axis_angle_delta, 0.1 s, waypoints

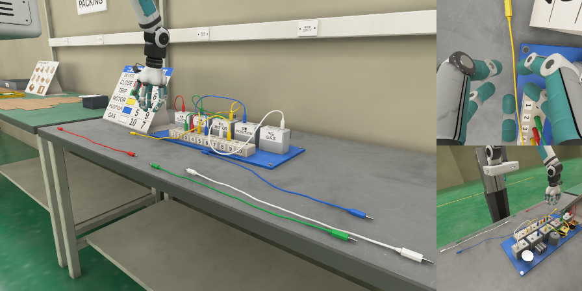R 629 172 128, -3 19 -98, 60 -78 -17, 39, tips 0 -27 146, 26 -8 146, 16 22 146, -16 22 146, -26 -8 147. Camera -80 -672 302, 77 57 -29, 59 -80 2

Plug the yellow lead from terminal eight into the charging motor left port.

position: -0.5 4.4 -1.6; rotation: -0.23 0.14 -0.96 14.1; gripper: 4.0; thumb: 0.0 -0.1 0.0; index: 0.0 0.0 0.0; middle: 0.0 0.0 0.1; ring: 0.0 0.0 0.0; little: 0.0 0.0 0.0
